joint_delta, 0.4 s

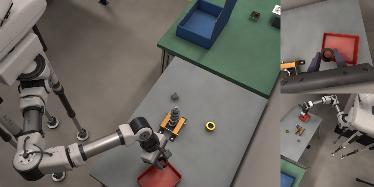R joints 58 99 -87 107 -102 74 56, 819 -37 922, 44 -3 -90, -7 -100 0, 39. Torso joints 580. Base. Camera 877 -356 1932, -23 47 -85, 90 43 0

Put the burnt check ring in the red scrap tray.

R533464454488445464512490 B500500500
